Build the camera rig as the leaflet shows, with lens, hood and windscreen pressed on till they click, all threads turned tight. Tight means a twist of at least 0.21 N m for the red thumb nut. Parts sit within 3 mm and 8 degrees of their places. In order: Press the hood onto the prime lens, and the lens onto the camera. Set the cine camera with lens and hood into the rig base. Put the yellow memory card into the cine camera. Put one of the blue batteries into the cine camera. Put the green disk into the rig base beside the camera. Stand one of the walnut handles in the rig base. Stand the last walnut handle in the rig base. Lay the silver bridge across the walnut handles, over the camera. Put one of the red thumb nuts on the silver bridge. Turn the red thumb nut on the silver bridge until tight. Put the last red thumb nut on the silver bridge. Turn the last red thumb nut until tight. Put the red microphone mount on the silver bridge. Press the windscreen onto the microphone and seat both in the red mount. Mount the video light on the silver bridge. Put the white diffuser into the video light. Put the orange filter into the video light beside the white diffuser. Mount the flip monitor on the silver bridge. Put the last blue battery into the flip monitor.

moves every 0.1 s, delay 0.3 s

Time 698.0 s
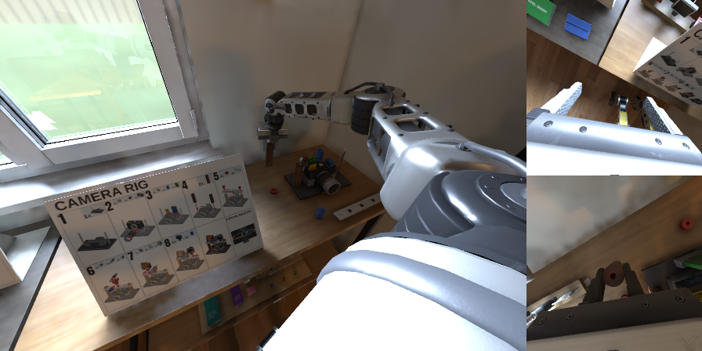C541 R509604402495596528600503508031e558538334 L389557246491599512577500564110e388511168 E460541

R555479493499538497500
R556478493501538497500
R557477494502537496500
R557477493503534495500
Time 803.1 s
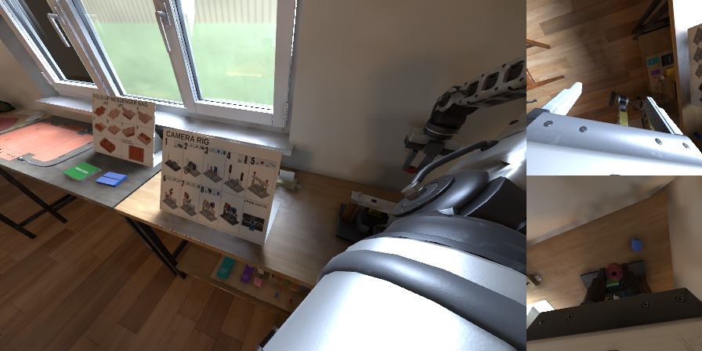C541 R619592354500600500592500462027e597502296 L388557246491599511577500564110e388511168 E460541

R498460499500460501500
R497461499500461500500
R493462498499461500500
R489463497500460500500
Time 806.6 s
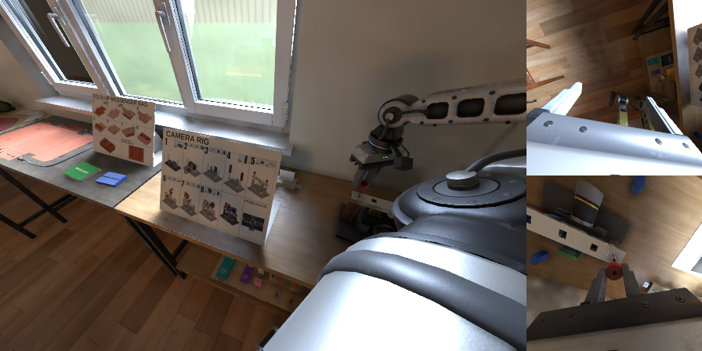C541 R572595338499600500403499477027e608512282 L388557246491599512577500564110e388511168 E460541

R500505499
R500505500
R500505500
R500505500
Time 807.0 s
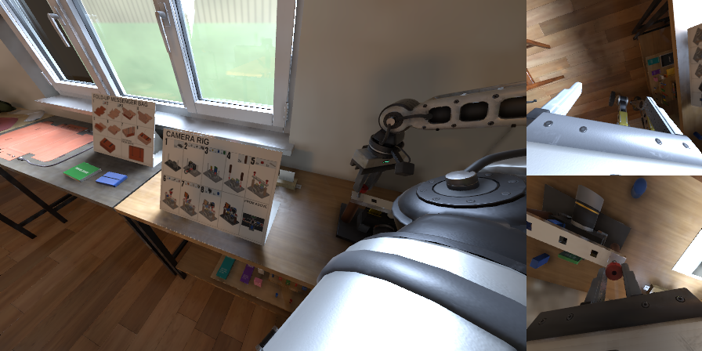C541 R572597335500600500403500477027e608511281 L388557246491599512577500564110e388511168 E460541

R500503500
hold
hold
R500502500
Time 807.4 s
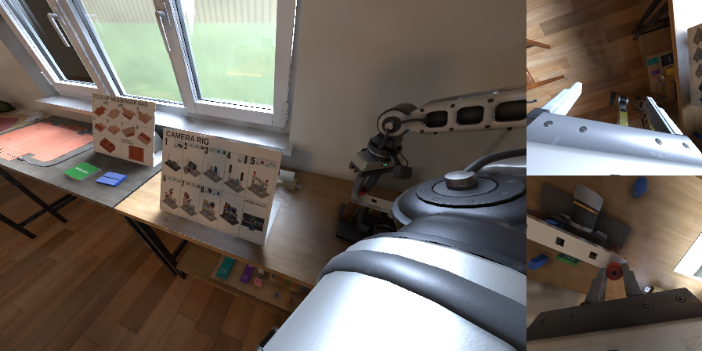C541 R572599335500600500403500477027e608512282 L388557246491599512577500564110e388511168 E460541

R501505500
R501506500
R500505501501504500500
R500504501500523500500
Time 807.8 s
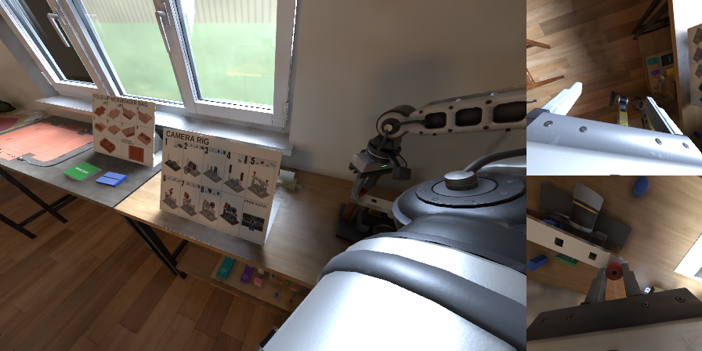C541 R572600335500600500403500477027e608512282 L388557246491599512577500564110e388511168 E460541

R500504501500544500500
R500504501500553500500e500500501
R500504501500555500500e500501502
R500504501501555500500e499499502
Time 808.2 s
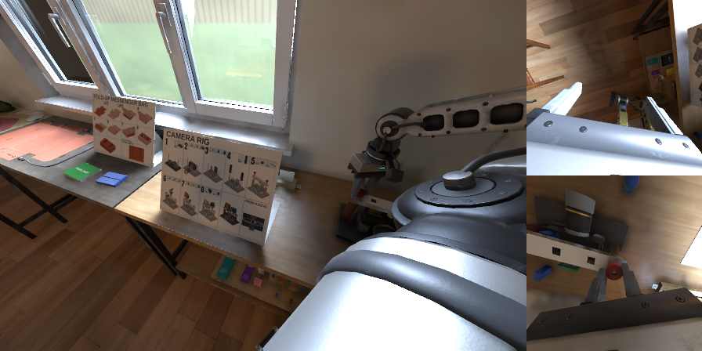C541 R572601335500600500400500501027e608512283 L388557246491599512577500564110e388511169 E460541

R500504501501555500500
R500504501500555501500
R500503501500556501500
R500503501501556500500
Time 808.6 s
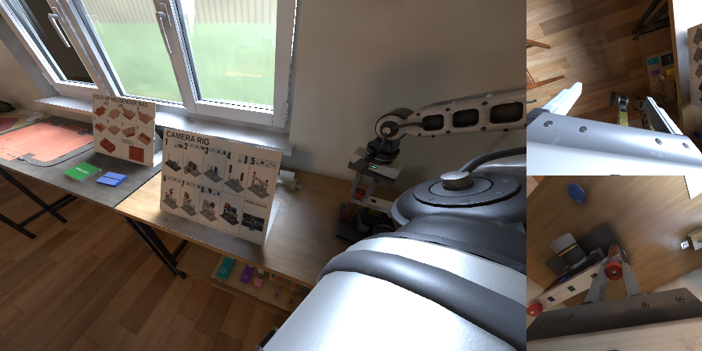C541 R572601335501600501433500574027e607511283 L388557246491599512577500564110e388511169 E460541

R500503501501555500500e499499501
R500503501501555500500
R500503501501555500500
R500503501501556501500
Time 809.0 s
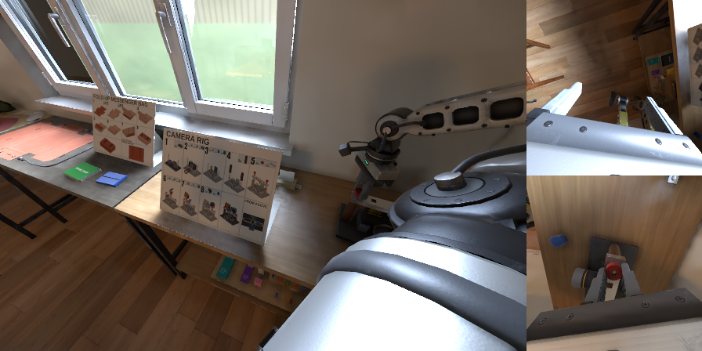C541 R572601335501600500509500600027e606509284 L388557246491599512577500564110e388511169 E460541

R500503501501556501500
R500503501500555500500e499499503
R500503502500555500500
R500503502501555500500
